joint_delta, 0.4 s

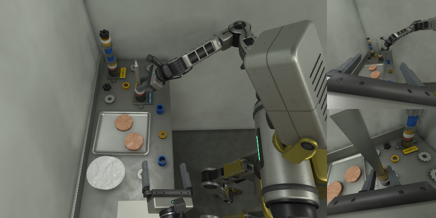R joints 74 78 -86 115 -140 45 59, 527 -349 104, 77 0 -64, 0 -100 -1, 32. L joints 19 37 -7 132 -81 57 -54, 370 68 265, 25 -97 -7, -89 -20 -42, 110. Torso joints 375. Base. Camera 344 304 930, 6 -54 -84, -99 -11 0

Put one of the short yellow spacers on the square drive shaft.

R486496497495480490514469 B500500500
